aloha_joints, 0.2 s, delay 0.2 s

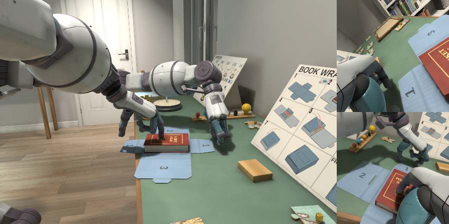R joints 146 32 -113 123 -118 57 -71, 652 73 853, -12 31 -94, 99 3 -11, 77, tips 21 -7 153, 22 126 152, 9 55 93. L joints 110 30 -66 69 100 -69 -57, 913 67 815, 13 -7 -99, -6 100 -8, 26, tips 24 -26 133, 25 -90 135, 8 -54 93. Torso joints 271. Base. Camera 749 -667 1145, 0 96 -28, 100 -1 -3
[1.919, 0.515, -1.144, 1.199, 1.742, -1.202, -0.997, 0.22, 0.024, -0.026, 0.133, 0.025, -0.090, 0.135, 0.008, -0.054, 0.093, 2.552, 0.555, -1.969, 2.152, -2.057, 0.996, -1.246, 0.65, 0.021, -0.007, 0.153, 0.022, 0.126, 0.152, 0.009, 0.055, 0.093, 0.271, 0.000, 0.000, 0.000]

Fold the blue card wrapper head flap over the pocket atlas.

[1.912, 0.512, -1.142, 1.188, 1.741, -1.200, -1.009, 0.22, 0.024, -0.026, 0.133, 0.024, -0.091, 0.135, 0.008, -0.054, 0.092, 2.547, 0.551, -1.972, 2.134, -2.024, 0.988, -1.266, 0.66, 0.021, -0.007, 0.154, 0.020, 0.128, 0.153, 0.009, 0.054, 0.092, 0.271, 0.000, 0.000, 0.000]
